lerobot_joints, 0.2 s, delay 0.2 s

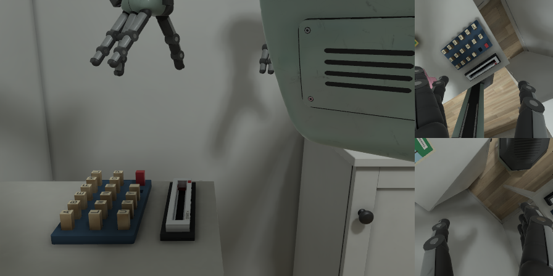R joints -7 122 7 113 -75 28 31, 412 -473 248, 0 0 -100, 0 100 0, 126, tips 0 -75 145, 23 74 147, 0 74 147, -23 74 147. L joints 128 -1 -109 89 -70 38 -89, 479 -69 272, 0 0 -100, 0 -100 0, 126, tips 0 76 145, 23 -102 129, 0 -74 147, -23 -102 129. Torso joints 703. Base. Camera -23 402 325, 59 -76 -27, -78 -62 1
{"right_j1.pos": -7.5, "right_j2.pos": 122.3, "right_j3.pos": 7.0, "right_j4.pos": 113.1, "right_j5.pos": -74.6, "right_j6.pos": 28.3, "right_j7.pos": 31.1, "right_grip.pos": 100, "right_thumb_x.pos": 0.0, "right_thumb_y.pos": -75.3, "right_thumb_z.pos": 145.1, "right_index_x.pos": 23.0, "right_index_y.pos": 73.6, "right_index_z.pos": 146.7, "right_middle_x.pos": 0.0, "right_middle_y.pos": 73.6, "right_middle_z.pos": 146.7, "right_ring_x.pos": -23.0, "right_ring_y.pos": 73.6, "right_ring_z.pos": 146.7, "left_j1.pos": 127.8, "left_j2.pos": -1.5, "left_j3.pos": -109.0, "left_j4.pos": 89.3, "left_j5.pos": -70.3, "left_j6.pos": 38.0, "left_j7.pos": -88.9, "left_grip.pos": 100, "left_thumb_x.pos": 0.0, "left_thumb_y.pos": 75.5, "left_thumb_z.pos": 145.0, "left_index_x.pos": 23.0, "left_index_y.pos": -102.4, "left_index_z.pos": 129.5, "left_middle_x.pos": 0.0, "left_middle_y.pos": -74.0, "left_middle_z.pos": 146.6, "left_ring_x.pos": -23.0, "left_ring_y.pos": -102.4, "left_ring_z.pos": 129.5, "t1.pos": 702.9, "forward.pos": 0.0, "left.pos": 0.0, "turn_left.pos": 0.0}

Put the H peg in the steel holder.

{"right_j1.pos": -7.6, "right_j2.pos": 122.2, "right_j3.pos": 6.9, "right_j4.pos": 112.9, "right_j5.pos": -74.6, "right_j6.pos": 28.3, "right_j7.pos": 31.0, "right_grip.pos": 100, "right_thumb_x.pos": 0.0, "right_thumb_y.pos": -75.3, "right_thumb_z.pos": 145.1, "right_index_x.pos": 23.0, "right_index_y.pos": 73.6, "right_index_z.pos": 146.8, "right_middle_x.pos": 0.0, "right_middle_y.pos": 73.6, "right_middle_z.pos": 146.8, "right_ring_x.pos": -23.0, "right_ring_y.pos": 73.6, "right_ring_z.pos": 146.8, "left_j1.pos": 127.7, "left_j2.pos": -1.7, "left_j3.pos": -109.0, "left_j4.pos": 89.1, "left_j5.pos": -70.2, "left_j6.pos": 38.0, "left_j7.pos": -88.9, "left_grip.pos": 100, "left_thumb_x.pos": 0.0, "left_thumb_y.pos": 75.7, "left_thumb_z.pos": 144.9, "left_index_x.pos": 23.0, "left_index_y.pos": -102.2, "left_index_z.pos": 128.7, "left_middle_x.pos": 0.0, "left_middle_y.pos": -74.0, "left_middle_z.pos": 146.6, "left_ring_x.pos": -23.0, "left_ring_y.pos": -102.2, "left_ring_z.pos": 128.7, "t1.pos": 702.9, "forward.pos": 0.1, "left.pos": -0.6, "turn_left.pos": 0.0}
